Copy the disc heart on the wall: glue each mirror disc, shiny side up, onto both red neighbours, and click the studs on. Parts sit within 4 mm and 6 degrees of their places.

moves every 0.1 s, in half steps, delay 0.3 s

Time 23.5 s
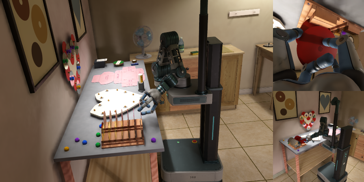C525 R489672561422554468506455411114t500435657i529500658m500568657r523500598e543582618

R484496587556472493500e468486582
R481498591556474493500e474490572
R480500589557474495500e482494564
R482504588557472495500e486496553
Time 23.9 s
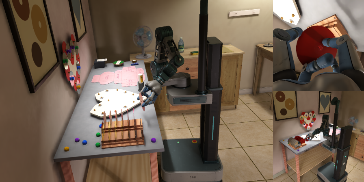C525 R491667576427565478523493403113t500433659i528500657m500565657r523500598e536577637

R480506589556472493500e491498546
R479508587556472491500e494498543
R482510588554470488500e496498542
R482512588549466481500e497498550
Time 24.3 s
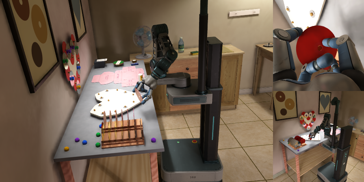C525 R488667596433574493542530415113t500433659i528500657m500565657r523500598e532575651

R482514588546466476500e499498554
R480516589545464474500e502500546
R480520585545464474500e505502533
R480522585543464475500
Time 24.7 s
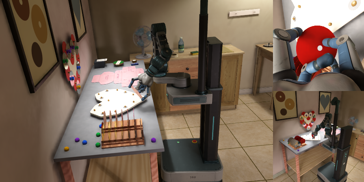C525 R484669615441580509563553444113t500433659i528500657m500565657r523500598e531575661

R481522586543464475500
R482524584544464472500
R483528581544464472500
R486536573542464471500e489512477
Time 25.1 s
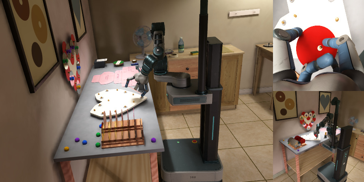C525 R480673634453585522584551481113t500433659i528500657m500565657r523500598e531575669

R488544563537466471500e483518468
R494542547528474476500e478516468
R495532527518482482500
R498518510509490491500
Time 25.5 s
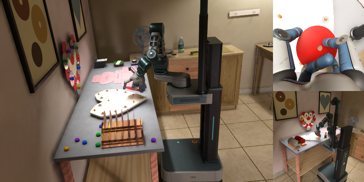C525 R477679650461585536592536515113t500433659i528500657m500565657r523500598e529576667

hold
R500500500
hold
R500500500
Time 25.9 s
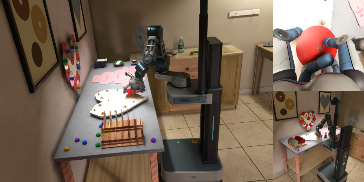C525 R476687659468583546592515536113t500433659i528500657m500565657r523500598e525579662

R502510499496500502500
R503522496493500503500
R503524496
R501520497496500500500
R500516500
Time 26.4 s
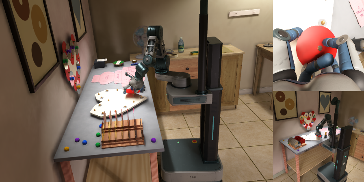C525 R476688659468583545592516536113t500433659i528500657m500565657r523500598e525579661

R500514500
R500510500
hold
hold
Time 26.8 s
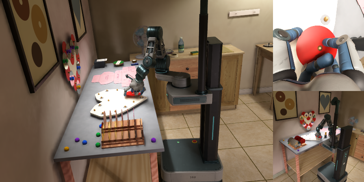C525 R476692658467584542592518536113t500433659i528500657m500565657r523500598e524580660

hold
Rt500493500i501500500m500507499
Rt500492500
Rt500491499m500507499
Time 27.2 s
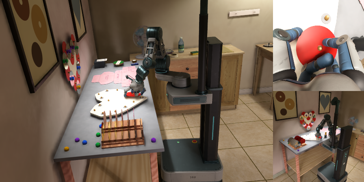C525 R476694659467584542592518535113t500433659i528500657m500565657r523500598e524580659

Rt500497499m500504500
Rt500500499m500501500
Rm500501501
hold
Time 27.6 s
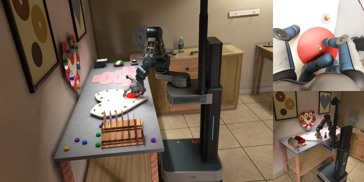C525 R476693658467584542592518536128t500424658i529500657m500571656r523500598e524580659

hold
Rm500502500
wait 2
R508480503
R516458501
R519440489492508506500
R517434470484516512500
R504442443474526519500
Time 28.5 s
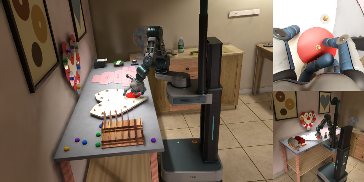C525 R477691659467584542592518536130t500425658i529500657m500574657r523500598e525580661

R493454419464534526500
R485460408460538528500e510504498
R487462407458538529500
R490464409458538529500
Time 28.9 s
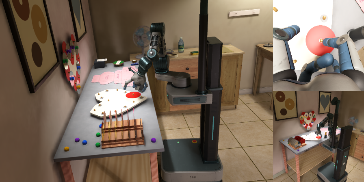C525 R479679652464586536593529523130t500425658i529500657m500574657r523500598e531576670

R491468407458538529500
R496472407458538529500
R501474409456538528500
R507478408454536524500
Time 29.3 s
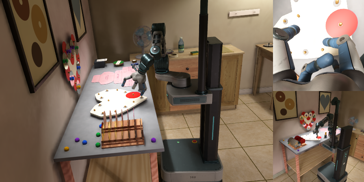C525 R476670629452585520583551480130t500425658i529500657m500574657r523500598e532576668

R511482406451534519500
R518488407449532513500
R523492409445530511500
R527496407444530509500
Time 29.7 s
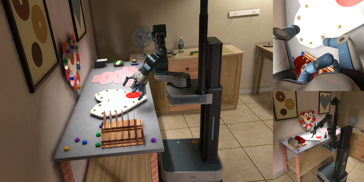C525 R476665612441580509565554446130t500425658i529500657m500574657r523500598e532578660

R531498408444530509500
R535502406444530509500e514510445
R534504409444530509500e516512435
R528512414444530509500
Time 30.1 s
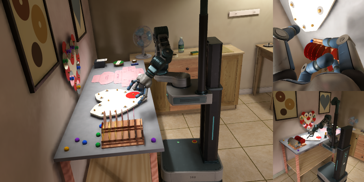C525 R480663592435575493544531416130t500425658i529500657m500574657r523500598e534580652

R519524423444528507500
R502544439442524503500
R484562452442522499500e508540447
R474568468445518497500
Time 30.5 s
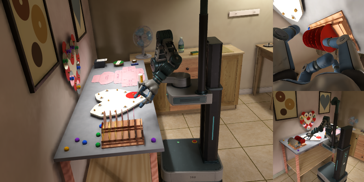C525 R488665569426564479520490402130t500425658i529500657m500574657r523500598e538584638

R472566478454514497500
R473548491472508498500
R474532497488502497500
R473524499496500500500
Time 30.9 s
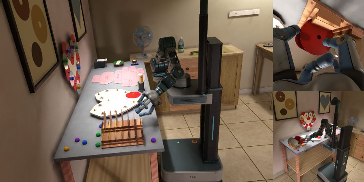C525 R484677559422553467505452412130t500425658i529500657m500575657r523500598e541593626

R477518502
R487510502
hold
R498500501
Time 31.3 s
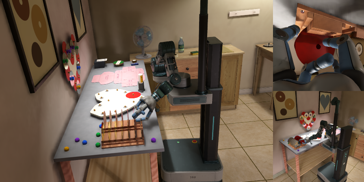C525 R479684558421550464502444417130t500425658i529500657m500575657r523500598e540599621

hold
hold
Rt500507500m500493501
hold
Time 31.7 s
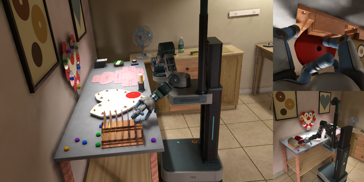C525 R478684558421550464502444417130t500425658i529500657m500575657r523500598e539600621

Rt500507500m500493501
Rm500496500
Rm500497500
Rt500502500m500497500
Rm500496500
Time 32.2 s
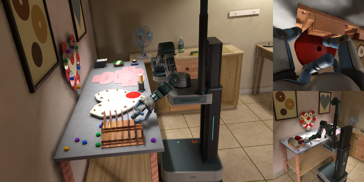C525 R478684558421550464502444417118t500432658i529500657m500569658r523500598e539600621

Rt500503500
Rt500504500m500495500
Rm500495500
Rm500494500
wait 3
R502500499
hold
R502500499
hold
hold
R502482499
R502464499499500498500
R504452505496502497500
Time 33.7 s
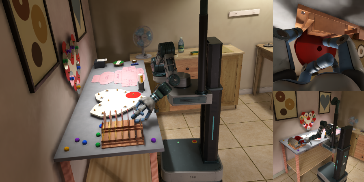C525 R478684558421550464503444417114t500434657i529500657m500566658r523500598e539600621

R510448511492504493500
R525446524482508482500
R532448540471516472500e497442577
R523460562466522465500e489440585
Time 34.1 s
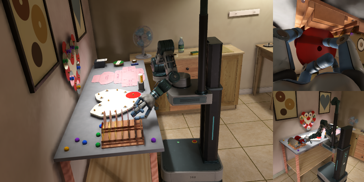C525 R478680558421550464502444417114t500434657i529500657m500566658r524500598e538596624

R509476575466524461500e482446597
R496488588465526459500e478452603
R487496595464528457500e482462611
R486504595464528457500e488472614
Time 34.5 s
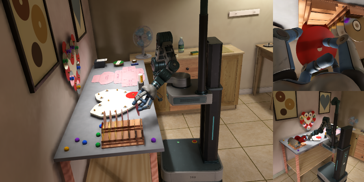C525 R484669564426556462486432428113t500434657i529500657m500566658r524500598e538585639

R484508596467528458500e500482613
R485512594471530458500e511488601
R486518591473532457500
R485526589475532457500
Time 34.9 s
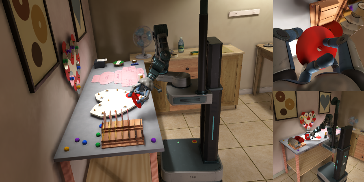C525 R483667585438567458449426457113t500434657i529500657m500566658r524500598e534577662

R485532589477532456500
R485534589477532456500e523504540
R487536584478534458500
R490544578478532459500
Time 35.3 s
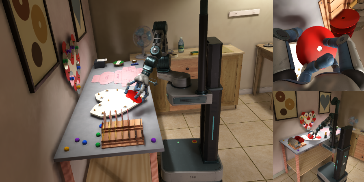C525 R480671605450575456421440487113t500434657i529500657m500566658r524500598e537575681

R490550562481530460500
R493544545487524468500
R498532528492516479500
R499518512498508490500
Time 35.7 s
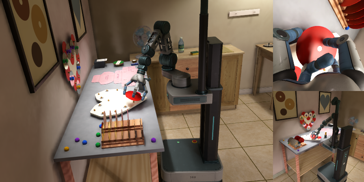C525 R478680623464581453407467516113t500434657i529500657m500566658r524500598e539576687

R499506503
hold
hold
R501512502504500500500
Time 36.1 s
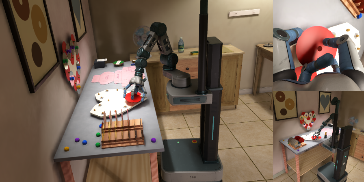C525 R477687629471583452406485530113t500434657i529500657m500566658r524500598e533578687

R501524502507500501500
R502524499507500501500
R500520500
R501516502
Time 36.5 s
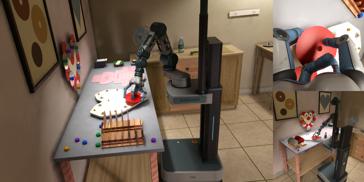C525 R477688630471583453406484530113t500434657i529500657m500566658r524500598e533578687

R501514502
R500508500
R500504500
hold
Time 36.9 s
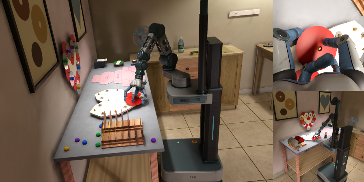C525 R477693630471585456406483530113t500434657i529500657m500566658r524500598e530579684

hold
Rt500492500m500506500
Rt500489499m500507499
Rt500488498m500507499
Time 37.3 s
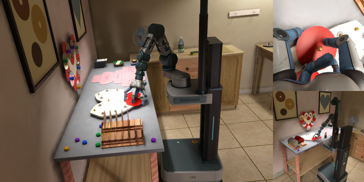C525 R477694630471585456406483530113t500434657i529500657m500566658r524500598e529579684

Rt500495499m500505499
Rt500500501m500502500
Rt500503501
Rt500503501m500501500
